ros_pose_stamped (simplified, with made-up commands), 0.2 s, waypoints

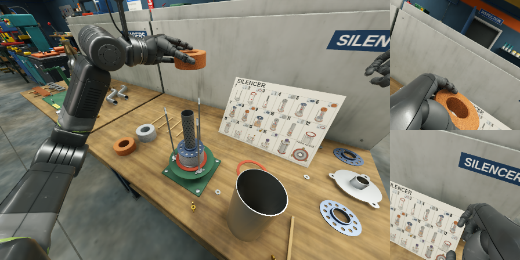R 592 -308 370, 15 39 -91, 94 -34 1, 28, tips 16 17 107, 16 77 107, 6 43 74, -10 40 66, -22 39 60. L 612 149 423, 36 -86 -35, -93 -33 -13, 85, tips 14 4 125, 22 -89 127, 3 -103 126, -13 -100 122, -27 -92 108. Base. Head 14 30. Camera 170 21 508, 74 20 -64, 23 -97 -4
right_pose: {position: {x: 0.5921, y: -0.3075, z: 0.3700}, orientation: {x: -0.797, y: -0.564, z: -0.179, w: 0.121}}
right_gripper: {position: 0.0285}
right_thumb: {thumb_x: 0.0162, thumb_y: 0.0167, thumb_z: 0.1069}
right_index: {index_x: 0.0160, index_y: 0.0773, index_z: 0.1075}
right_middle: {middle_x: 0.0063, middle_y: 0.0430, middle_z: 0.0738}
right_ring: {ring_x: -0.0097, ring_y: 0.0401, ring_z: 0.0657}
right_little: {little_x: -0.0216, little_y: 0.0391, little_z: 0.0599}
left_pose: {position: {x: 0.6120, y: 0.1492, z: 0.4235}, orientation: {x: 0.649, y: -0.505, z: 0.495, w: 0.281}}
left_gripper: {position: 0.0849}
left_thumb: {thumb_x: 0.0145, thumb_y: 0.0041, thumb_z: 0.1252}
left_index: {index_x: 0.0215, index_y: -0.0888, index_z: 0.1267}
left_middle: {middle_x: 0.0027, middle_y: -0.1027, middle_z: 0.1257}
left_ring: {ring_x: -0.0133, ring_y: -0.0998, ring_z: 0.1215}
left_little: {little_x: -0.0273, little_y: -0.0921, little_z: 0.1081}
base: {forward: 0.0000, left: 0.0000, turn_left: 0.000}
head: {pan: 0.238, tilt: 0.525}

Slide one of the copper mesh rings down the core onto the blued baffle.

right_pose: {position: {x: 0.5919, y: -0.3079, z: 0.3701}, orientation: {x: -0.797, y: -0.564, z: -0.179, w: 0.121}}
right_thumb: {thumb_x: 0.0161, thumb_y: 0.0160, thumb_z: 0.1070}
right_index: {index_x: 0.0160, index_y: 0.0773, index_z: 0.1074}
right_middle: {middle_x: 0.0063, middle_y: 0.0430, middle_z: 0.0739}
right_ring: {ring_x: -0.0097, ring_y: 0.0402, ring_z: 0.0657}
right_little: {little_x: -0.0214, little_y: 0.0392, little_z: 0.0600}
left_pose: {position: {x: 0.5913, y: 0.1344, z: 0.4450}, orientation: {x: 0.611, y: -0.551, z: 0.472, w: 0.317}}
left_gripper: {position: 0.0697}
left_thumb: {thumb_x: 0.0125, thumb_y: -0.0181, thumb_z: 0.1273}
left_index: {index_x: 0.0198, index_y: -0.0856, index_z: 0.1268}
left_middle: {middle_x: 0.0052, middle_y: -0.0868, middle_z: 0.1256}
left_ring: {ring_x: -0.0114, ring_y: -0.0929, ring_z: 0.1225}
left_little: {little_x: -0.0274, little_y: -0.0934, little_z: 0.1074}
base: {forward: 0.0001, left: 0.0000, turn_left: 0.000}
